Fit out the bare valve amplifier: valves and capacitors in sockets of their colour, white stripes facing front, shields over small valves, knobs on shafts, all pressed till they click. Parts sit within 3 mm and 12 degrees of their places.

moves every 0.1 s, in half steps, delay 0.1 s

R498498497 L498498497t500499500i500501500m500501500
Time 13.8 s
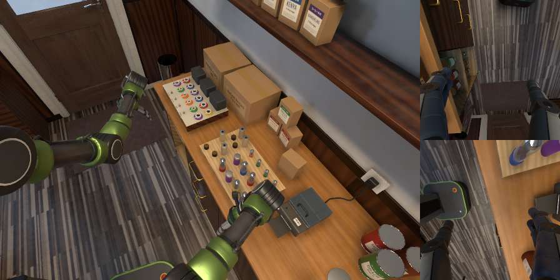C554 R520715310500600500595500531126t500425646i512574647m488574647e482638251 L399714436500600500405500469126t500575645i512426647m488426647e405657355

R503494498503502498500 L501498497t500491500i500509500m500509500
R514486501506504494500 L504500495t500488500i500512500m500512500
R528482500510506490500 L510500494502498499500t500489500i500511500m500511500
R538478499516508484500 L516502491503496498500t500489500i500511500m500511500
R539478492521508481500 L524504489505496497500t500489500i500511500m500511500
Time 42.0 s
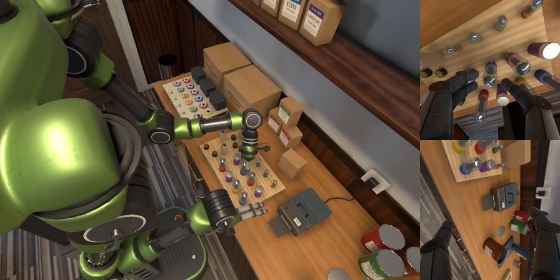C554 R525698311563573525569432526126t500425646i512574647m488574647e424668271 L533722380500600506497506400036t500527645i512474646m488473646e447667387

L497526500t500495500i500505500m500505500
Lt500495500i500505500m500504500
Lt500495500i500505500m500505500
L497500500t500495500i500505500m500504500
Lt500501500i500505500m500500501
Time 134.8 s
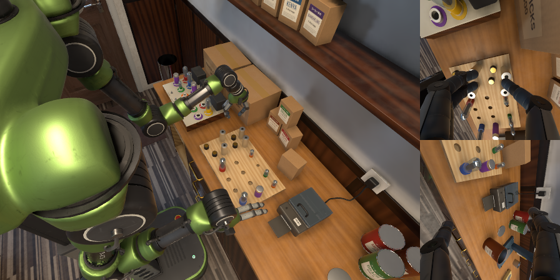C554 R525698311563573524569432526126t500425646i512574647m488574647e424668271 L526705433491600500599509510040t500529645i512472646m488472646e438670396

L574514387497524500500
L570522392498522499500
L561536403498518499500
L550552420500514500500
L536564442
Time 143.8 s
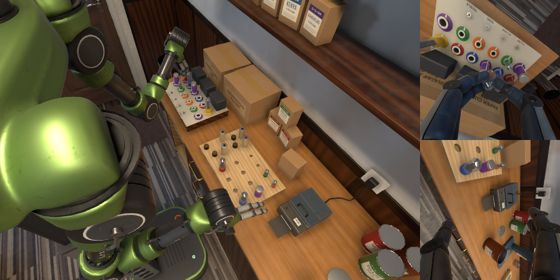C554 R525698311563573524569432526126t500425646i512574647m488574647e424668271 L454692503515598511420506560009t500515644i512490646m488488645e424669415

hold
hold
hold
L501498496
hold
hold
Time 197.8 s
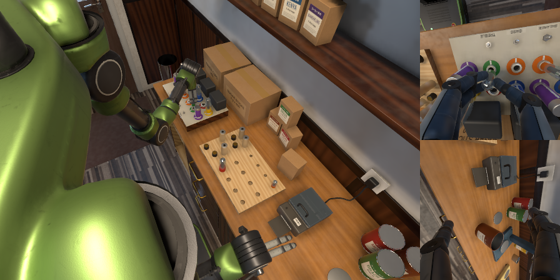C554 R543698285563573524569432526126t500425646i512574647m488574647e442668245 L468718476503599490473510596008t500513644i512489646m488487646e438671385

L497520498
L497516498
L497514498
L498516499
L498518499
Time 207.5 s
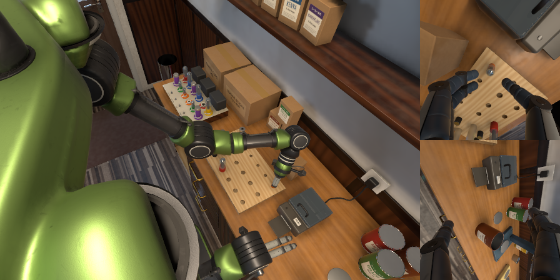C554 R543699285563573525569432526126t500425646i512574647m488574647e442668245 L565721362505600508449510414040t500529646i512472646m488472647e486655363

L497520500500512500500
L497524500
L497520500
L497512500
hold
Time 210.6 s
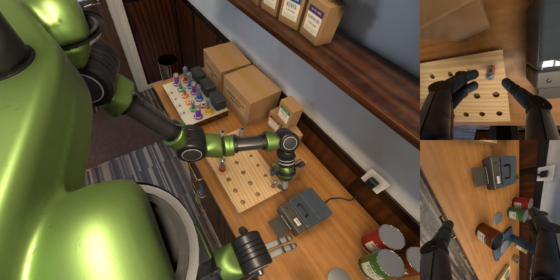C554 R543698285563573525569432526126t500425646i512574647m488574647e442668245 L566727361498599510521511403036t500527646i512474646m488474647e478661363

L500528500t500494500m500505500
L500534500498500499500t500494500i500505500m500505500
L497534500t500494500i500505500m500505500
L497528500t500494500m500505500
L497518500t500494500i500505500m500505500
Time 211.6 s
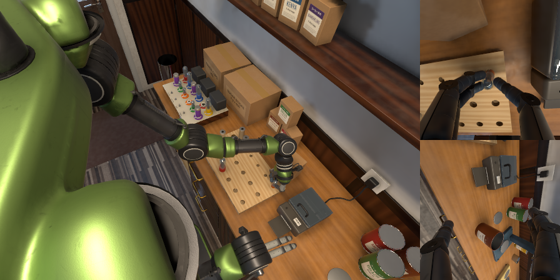C554 R543699285563573525569432526126t500425646i512574647m488574647e442668245 L566734362498600510521510403014t500515646i512486647m488484647e479660364

L497484500501502498500t500479491i500511495m500515495
L493470502t500475487i500516492m500519492
L480462509501508496500t500477488i500517492m500520492
L461464517501514493500t500479489
L435470530500524490500t500479489m500521491
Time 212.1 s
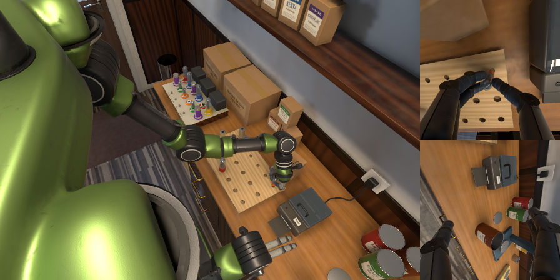C554 R543699285563574525569432526126t500425646i512574647m488574647e442668245 L564729363501599510517510402009t500511645i512486646m488484647e474663364

L417474541503532487500t500476487i500520491m500523490
L409478550505538484500t500473484i500522489m500526488
L413480556509540482500t500471483i500524488m500527487
L421482558511540480500
L430484559513540480500
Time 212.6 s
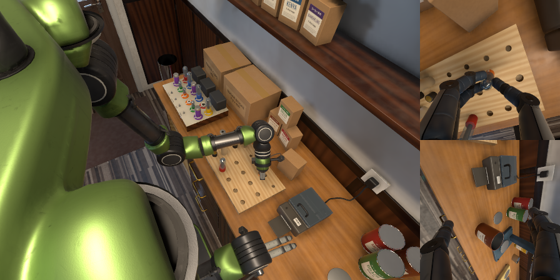C554 R543698285563573525569432526126t500425646i512574647m488574647e442668245 L546724374517598512492513401008t500511644i512486646m488484647e454671364

L438486558516540480500t500472483
L443486557519540479500
L447486555523538480500
L449486554526536480500
L454486555528534481500
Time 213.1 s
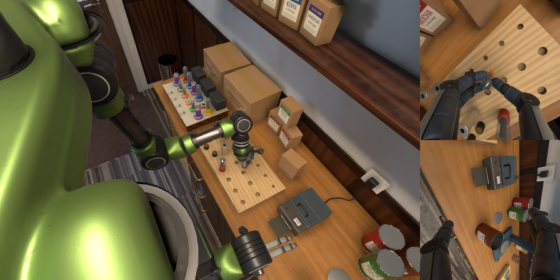C554 R543698285563573525569432526126t500425646i512574647m488574647e442668245 L534721387538590519466533412008t500511644i512486646m488484647e440675362

L455486554528534484500
L458486553530534488500
L458486553533534490500
L458486553533534493500
L458486553535534497500
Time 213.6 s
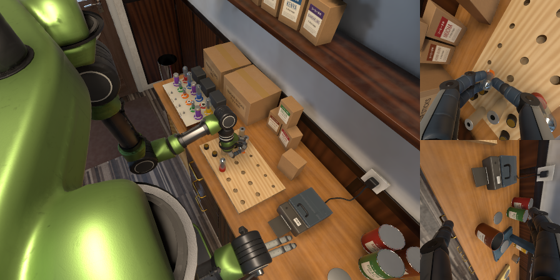C554 R543698285563573525569432526126t500425646i512574647m488574647e442668245 L526718399551582526450552431008t500511644i512486646m488484647e430676359

L459486552534534502500
L459486552533534506500
L459486552534534509500
L461486553534532512500
L461486553533532516500
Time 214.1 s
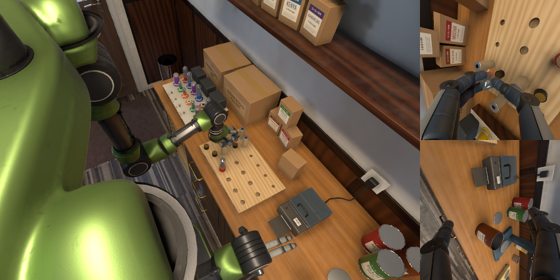C554 R543698285563573525569432526126t500425646i512574647m488574647e442668245 L517715410556577531434564461008t500511644i512486646m488484647e425676356

L461486553532532518500
L461486553529532521500
L461486553525532523500t500473484m500528486
L462486551523532526500
L462484551520534529500
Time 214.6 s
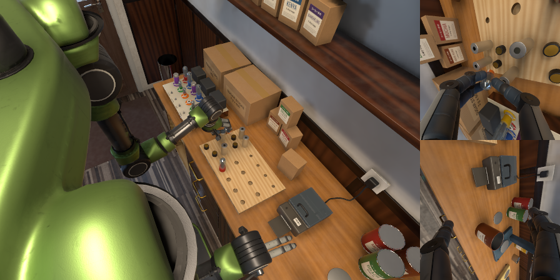C554 R543698285563573525569432526126t500425646i512574647m488574647e442668245 L509712422552579534418557492008t500511644i512486646m488484647e425676356

L465484551516534531500
L465484551514534531500
L465486551510534533500
L463486550507534533500
L465486551502534532500
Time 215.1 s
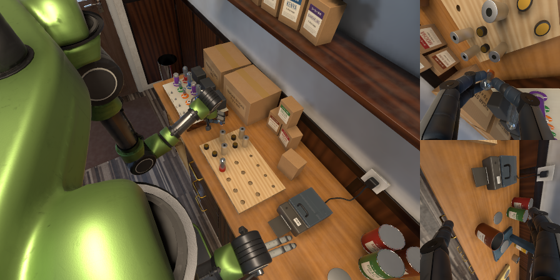C554 R543698285563573525569432526126t500425646i512574647m488574647e442668245 L501709433541587529409536520008t500511644i512486646m488484647e430676360

L465486551501536531500
L465484551499536530500
L465484551498538529500
L463484553495538529500
L462484554493540528500
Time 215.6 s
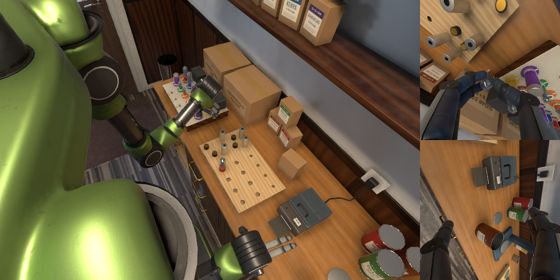C554 R543698285563573525569432526126t500425646i512574647m488574647e442668245 L493707445527595517412517545008t500511644i512486646m488484647e436675367

L461484556491540524500t500473485i500524487
L460484557491542521500
L458484559491542518500
L456484559491544518500
L455482564492544517500
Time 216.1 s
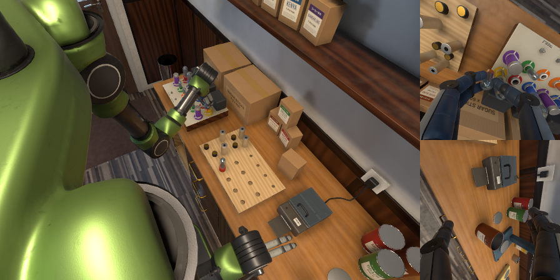C554 R543698285563573524569432526126t500425646i512574647m488574647e442668245 L485704457515599503429508570008t500511644i512487646m488485646e440673376

L454480565492544514500
L451480568493546509500
L447480570494546508500
L443482575495546506500
L442486579496546505500
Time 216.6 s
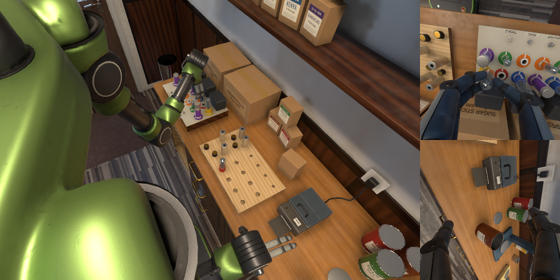C554 R543698285563573524569432526126t500425646i512574647m488574647e442668245 L474700472506600493456509589008t500511644i512487646m488485646e441670387

L442498579498544503500
L445512576499542502500
L453536562500538500500
L463554550500534500500
L475568531502526501500
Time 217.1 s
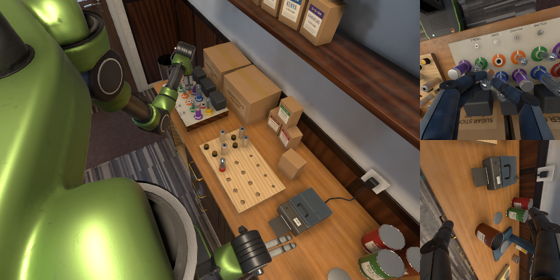C554 R543698285563573524569432527126t500425646i512574647m488574647e442668245 L462706489502599489488511599008t500511644i512487646m488485646e439667396

L485572516503520500500
L495562503
L498544499
L500524497
hold
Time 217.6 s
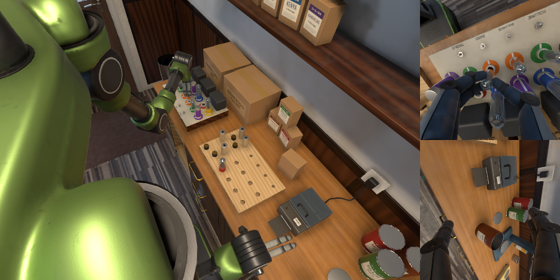C554 R543698285563573524569432526126t500425646i512574647m488574647e442668245 L461717490501599490494510599008t500511644i512487646m488485646e438667396

hold
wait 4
L501496496
Lt500474486i500524487
L499496494
hold
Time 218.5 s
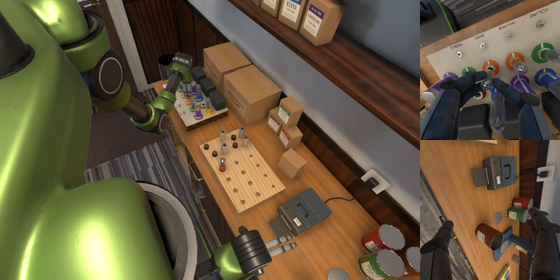C554 R543698285563573524569432527126t500425646i512574647m488574647e442668245 L462717490501600490494510599008t500511645i512487646m488485646e438667395

hold
hold
L498506499499500502500
L497514498
L497518498
L497516498
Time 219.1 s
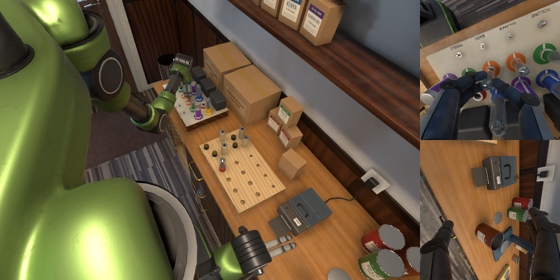C554 R543698285563574524569432527126t500425646i512574647m488574647e442668245 L461720490500599490494510599008t500511645i512487646m488485646e438667395

L498516499
L498514499
L497516498
L497520498
L497524498
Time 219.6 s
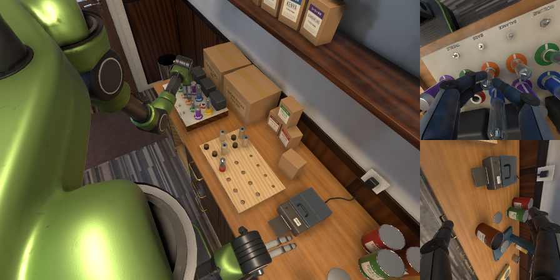C554 R543698285563573525569432526126t500425646i512574647m488574647e442668245 L461722490501600490494510599008t500511645i512487645m488485646e438667396

L498524496
L498520496
hold
hold
L497506498
L497494498t500470482i500522490m500525489
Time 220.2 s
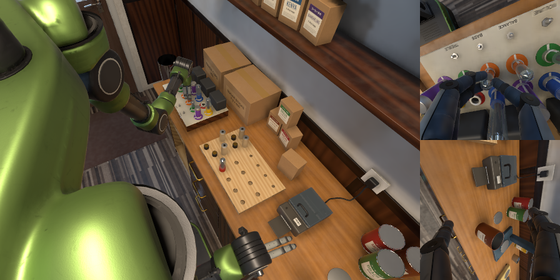C554 R543699285563573525569432526126t500425646i512574647m488574647e442668245 L461723490501600490494510599008t500511645i512487645m488485646e438667396

L497494498
hold
L498494496
hold
hold
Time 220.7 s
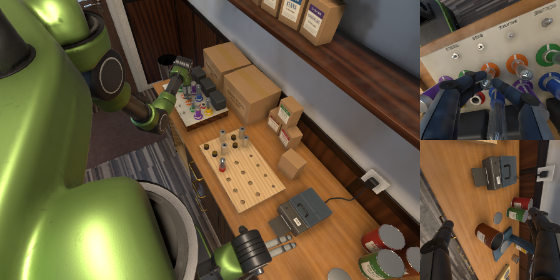C554 R543698285563573524569432527126t500425646i512574647m488574647e442668245 L461722490501599490494510599008t500511645i512486646m488485647e438667395

hold
L500496497t500484492i500512495m500514495
L500498497t500501500i500501500m500501500
Lt500501500i500499500m500499500
L498494499t500502500i500497500m500498500
L498482499t500503500i500496500m500497500
L499466494t500509500i500492500m500493500
